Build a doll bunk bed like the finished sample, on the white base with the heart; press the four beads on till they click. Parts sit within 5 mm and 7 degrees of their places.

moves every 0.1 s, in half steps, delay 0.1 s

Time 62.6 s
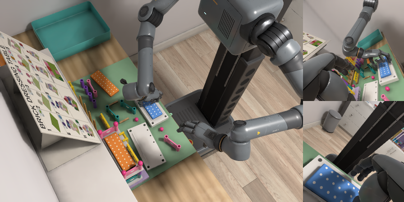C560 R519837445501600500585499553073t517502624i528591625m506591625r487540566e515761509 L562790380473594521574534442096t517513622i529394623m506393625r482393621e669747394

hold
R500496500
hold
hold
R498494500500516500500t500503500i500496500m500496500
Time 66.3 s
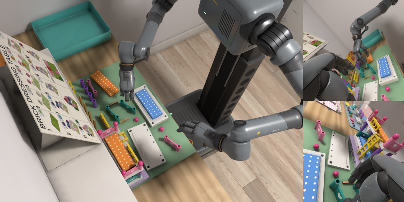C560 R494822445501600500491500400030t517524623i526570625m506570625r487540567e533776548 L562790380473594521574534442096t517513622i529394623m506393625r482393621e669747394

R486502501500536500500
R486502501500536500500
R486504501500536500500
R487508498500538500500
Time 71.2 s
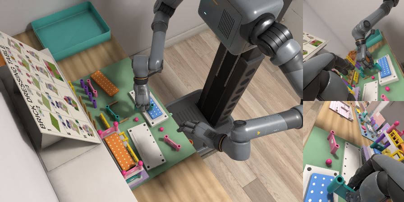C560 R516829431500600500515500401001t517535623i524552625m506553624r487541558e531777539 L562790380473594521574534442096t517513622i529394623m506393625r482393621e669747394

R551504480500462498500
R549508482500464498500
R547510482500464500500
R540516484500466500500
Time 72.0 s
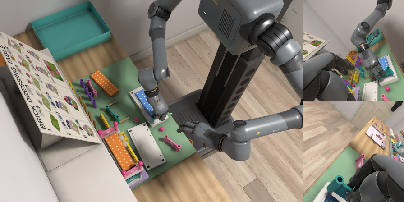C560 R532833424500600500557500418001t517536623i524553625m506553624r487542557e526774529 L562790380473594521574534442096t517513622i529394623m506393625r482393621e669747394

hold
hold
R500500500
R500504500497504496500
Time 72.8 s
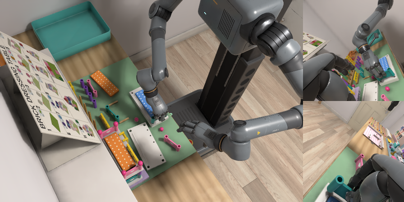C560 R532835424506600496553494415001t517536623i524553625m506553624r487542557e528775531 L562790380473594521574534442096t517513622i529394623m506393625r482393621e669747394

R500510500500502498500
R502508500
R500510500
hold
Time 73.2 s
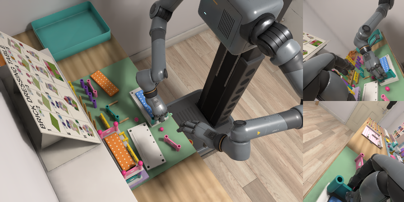C560 R532837424506600496552493415001t517536623i524553625m506553624r487542557e528776530 L562790380473594521574534442096t517513622i529394623m506393625r482393621e669747394

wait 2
R500502500t502514496i499492497m500495498
Rt501505499i500497499m500498499
Rt500499500i500501500m500501500
Rt500499500i500501500m500501500
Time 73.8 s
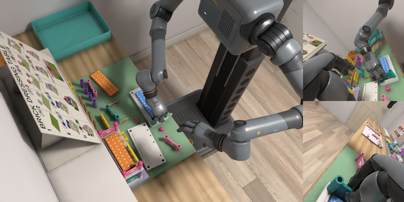C560 R532837424506600496552493415003t517535624i524554625m506554624r487542557e528776530 L562790380473594521574534442096t517513622i529394623m506393625r482393621e669747394

Rt500498500i500502500m500502500
Rt500498500i500502500m500503500
Rt500495500i501507500m500507500r500499502 L500500500
Rt500492500i501511500m500510500r500499505
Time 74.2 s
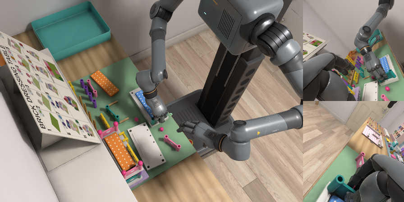C560 R532837424506600496552493415007t517532624i524556625m506557624r487542557e528776530 L562790380473594521574534442096t517513622i529394623m506393625r482393621e669747394

Rt500495500r500499505
Rt500498500r500499506
Rr500499505
hold
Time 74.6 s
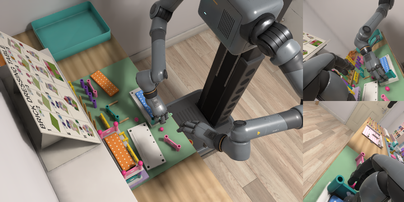C560 R532837424506600496552493415022t517527624i525566625m506566624r487540564e528776530 L562790380473594521574534442096t517513622i529394623m506393625r482393621e669747394

Rr500500502
hold
Rr500500501
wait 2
R500482500
R498464500500504500500
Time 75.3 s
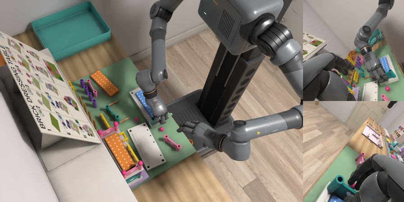C560 R532837424507600496552493415022t517527624i525566625m506566624r487540567e528776530 L562790380473594521574534442096t517513622i529394623m506393625r482393621e669747394

R489456504498516500500
R477458509496526499500
R464462511496532499500
R451470512496536499500
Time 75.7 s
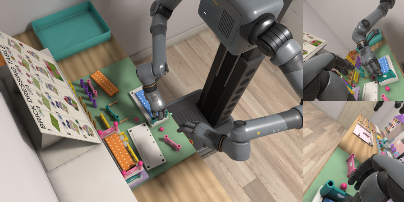C560 R529828425506600493540491409022t517527624i525566625m506566624r487540567e529776535 L562790380473594521574534442096t517513622i529394623m506393625r482393621e669747394

R445478513496536499500
R444484515496536501500
R442486516496536501500
R442488516496536501500
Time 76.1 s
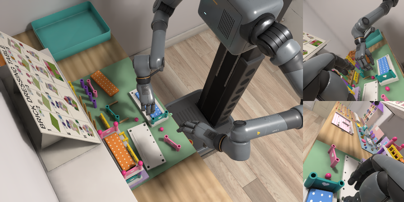C560 R517823427504599489514489402022t517527624i525566625m506566624r487540567e532777541 L562790380473594521574534442096t517513622i529394623m506393625r482393621e669747394

R442492516496536501500
R444494515496536503500
R442496516496536503500
R442498516496536503500
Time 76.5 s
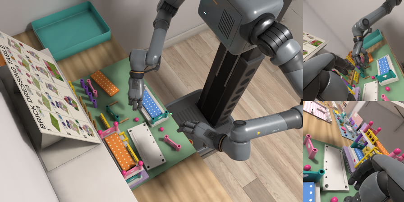C560 R502821431499599486483486402022t517527624i525566625m506566624r487540567e538780544 L562790380473594521574534442096t517513622i529394623m506393625r482393621e669747394

R442500516496536503500
R442500516496536503500
R442504516496536503500
R442504514497536505500
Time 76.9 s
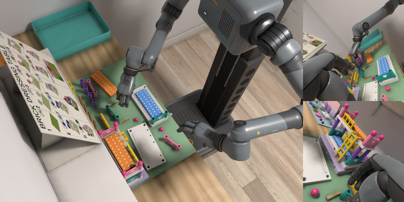C560 R489822435494598484458483411022t517527624i525566625m506566624r487540567e544782542 L562790380473594521574534442096t517513622i529394623m506393625r482393621e669747394

R444508515499536504500
R448512514499534504500e518508476
R457516511499530504500e504502487
R467518507498524502500e495500493
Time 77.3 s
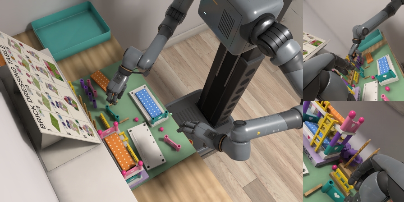C560 R478824438488598485437481424022t517527624i525566625m506566624r487540567e547783537 L562790380473594521574534442096t517513622i529394623m506393625r482393621e669747394

R482512504498514502500e497500496
hold
hold
hold
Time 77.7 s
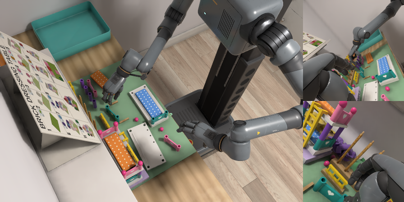C560 R475826438486598486433480429022t517527624i525566625m506566624r487540567e547783537 L562790380473594521574534442096t517513622i529394623m506393625r482393621e669747394

R500516490
R500536480e489496486
R502546469e475492487
R504546467e469490486
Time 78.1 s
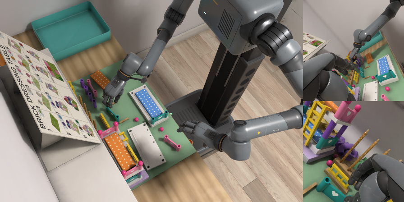C560 R476831435486598486433480428022t517527624i525566625m506566624r487540567e546783535 L562790380473594521574534442096t517513622i529394623m506393625r482393621e669747394

R501542475e478494484
R499538486e485494487
R498532492e488494490
R497524496e489496494
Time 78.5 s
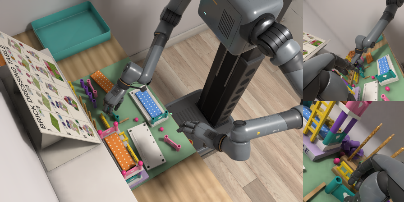C560 R476840430486598486433480428022t517527624i525566625m506566624r487540567e541782532 L562790380473594521574534442096t517513622i529394623m506393625r482393621e669747394

R498514498
hold
hold
hold
Rt500505500i499493499m500495500
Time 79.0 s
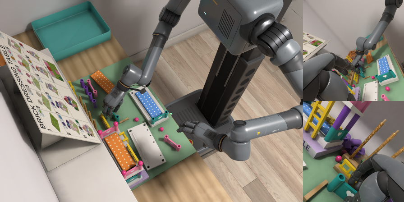C560 R475842430486598486433480428022t517527624i525566625m506566624r487540567e540781531 L562790380473594521574534442096t517513622i529394623m506393625r482393621e669747394

hold
Rt500505500i499494500m500495500
Rt500505500i500495500m500495500
Rt500504500i500495500m500495500
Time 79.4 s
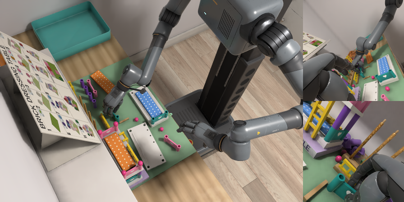C560 R475842430486598486433480428011t517532624i525560625m506560624r487540567e540781531 L562790380473594521574534442096t517513622i529394623m506393625r482393621e669747394

Rt500504500i499494500m500495500
Rt500505500i500495500m500495500
Rt500500499i500499500m500495500
Rt501505498i500496498m500499499
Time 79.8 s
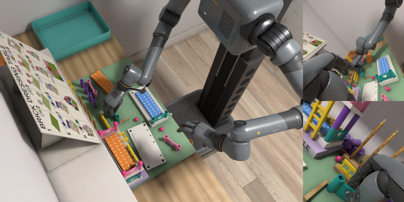C560 R475842430486598485433480428003t517535624i524555625m506555625r487540567e540781531 L562790380473594521574534442096t517513622i529394623m506393625r482393621e669747394

Rt501513496i499493497m500496497r500500498
Rt502520493i499490496m500494496r500500497
Rt502520493m500492496
R500492500500498500500i499489496r500500497
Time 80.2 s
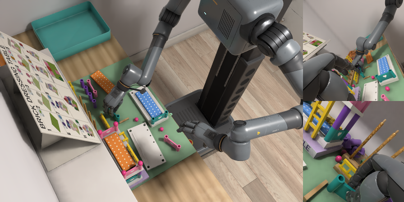C560 R475842430486598486433480428001t516537623i524554625m506554624r487540564e540781531 L562790380473594521574534442096t517513622i529394623m506393625r482393621e669747394

R500480500500494500500r500500497
R503468505500484500500r500500497
R509462515500474500500t503519493r500500497
R517464523500466500500
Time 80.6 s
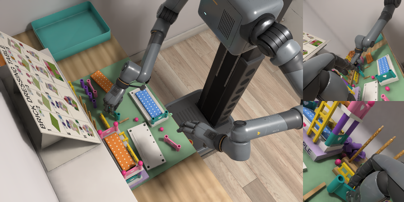C560 R476837431487598484439480423001t516537623i524554625m506554624r487540561e537780534 L562790380473594521574534442096t517513622i529394623m506393625r482393621e669747394

R522470530500464500500r500501497
R527478533500464498500
R529482535500464498500
R530486537500464500500r500501499
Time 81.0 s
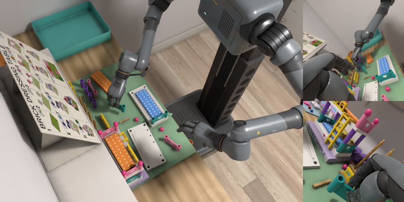C560 R482831438492598481465479409001t516537623i524554625m506554624r487541558e524771551 L562790380473594521574534442096t517513622i529394623m506393625r482393621e669747394

R530488537500462500500
R530492537500462498500
R528494537500464498500
R530496537500464498500
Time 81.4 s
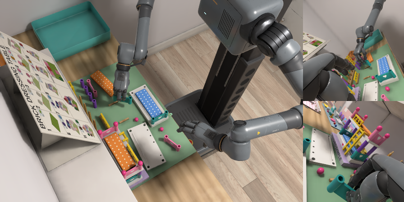C560 R489829445497598479491479403001t516537623i524554625m506554624r487542557e513757560 L562790380473594521574534442096t517513622i529394623m506393625r482393621e669747394

R530498537502464498500
R527498535502466498500
R520500531500472500500
R516502527500476500500
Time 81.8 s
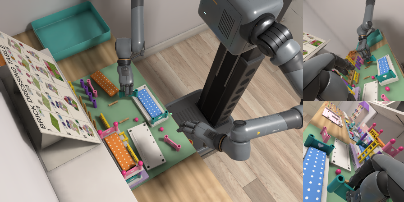C560 R494829452502598479512479403001t516537623i524554625m506554624r487542557e503742560 L562790380473594521574534442096t517513622i529394623m506393625r482393621e669747394

R518504529502476500500
R522502530502472500500e499490506
R533504532502464498500
R531506535500462500500
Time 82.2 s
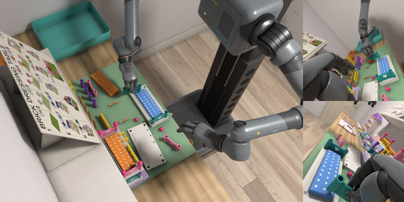C560 R499830458506598480531479407001t516537623i524554625m506554624r487542557e498732558 L562790380473594521574534442096t517513622i529394623m506393625r482393621e669747394

R529512533500464500500
R524518526500468498500
R516518517500476498500
hold
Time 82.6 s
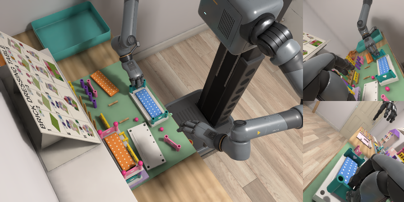C560 R505832465511598481553478418001t516537623i524554625m506554624r487542557e502738561 L562790380473594521574534442096t517513622i529394623m506393625r482393621e669747394

hold
hold
R500502500502502502500
R502506500506502501500
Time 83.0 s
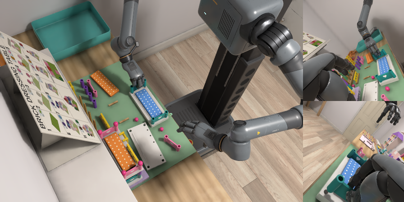C560 R506833465511598482555479419001t516537623i524554625m506554624r487542557e502739561 L562790380473594521574534442096t517513622i529394623m506393625r482393621e669747394

R502508498509504502500
R502510498511506504500
R504510499509504502500
R502508500504502501500
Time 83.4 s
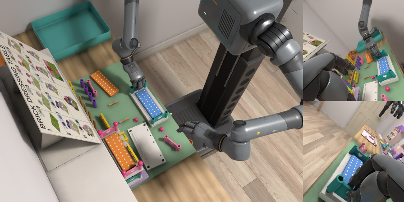C560 R506835465509599489553485416001t516537623i524554625m506554624r487542557e500737558 L562790380473594521574534442096t517513622i529394623m506393625r482393621e669747394

R500510500
R500510500e498502492
R500508500
R498504500
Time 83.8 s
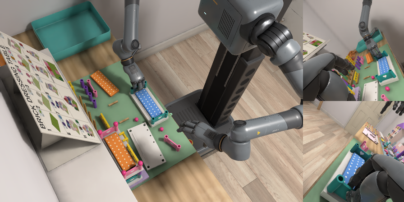C560 R506837465509599489553486416001t516537623i524554625m506554624r487542557e500738557 L562790380473594521574534442096t517513622i529394623m506393625r482393621e669747394

hold
R500502502t504519493r500501499
hold
hold
Rt503515495i499491497m500494497
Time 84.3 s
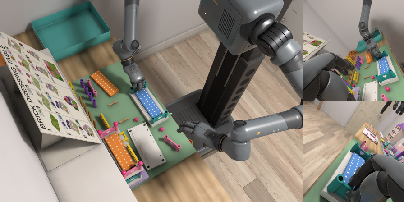C560 R506837465509599489553486416001t517537623i524554625m506554624r486543556e500738557 L562790380473594521574534442096t517513622i529394623m506393625r482393621e669747394

Rt501506498i500497499m500498499
Rt500499500i500501500m500501500
Rt500499500m500501500
Rt500498500i500502500m500502500
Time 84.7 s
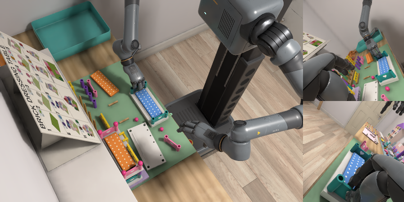C560 R506837465509599489553486416003t517536623i524556625m506555624r486543556e500738557 L562790380473594521574534442096t517513622i529394623m506393625r482393621e669747394

R500502500t500498500i500502500m500502500
Rt500495500i501506500m500506500r500499501
Rt500492500i501510499m500509500r500499505
Rt500494500r500497507
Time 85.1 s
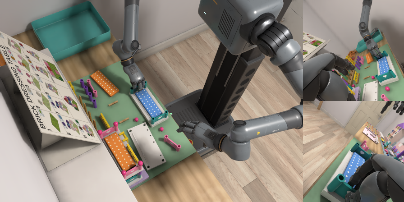C560 R506838465509599489553486416011t517532624i525560625m506560624r487542557e500738557 L562790380473594521574534442096t517513622i529394623m506393625r482393621e669747394

Rt500497500r500498507
Ri500501500r500499505
Rr500500503
Rr500500502
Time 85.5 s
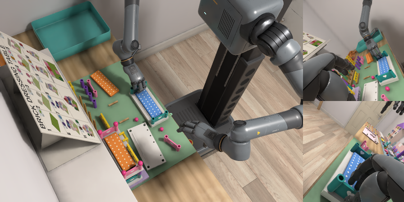C560 R506838465509599489553486416022t517527623i525566624m506566624r487540565e500738557 L562790380473594521574534442096t517513622i529394623m506393625r482393621e669747394

hold
hold
R500484500t500497500i500503500m500503500
R498468500502504498500
R493464497505516493500m500503500
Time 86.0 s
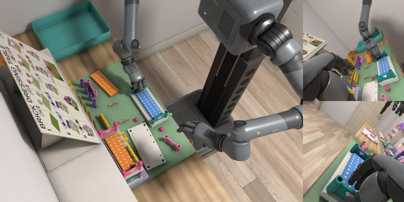C560 R506835465509599489552486416024t517526624i525567624m506567624r487540566e500737557 L562790380473594521574534442096t517513622i529394623m506393625r482393621e669747394

R491468496507526486500
R487474494509530482500
R482478491509532482500
R476480491509532482500e493484497
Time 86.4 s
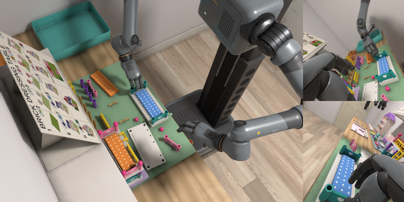C560 R504829464518598492534487407028t517525624i526569624m506569624r487540566e499733559 L562790380473594521574534442096t517513622i529394623m506393625r482393621e669747394

R476482491506532480500e493484497
R474482491504532481500
R474484491504530481500
R472486491502530481500
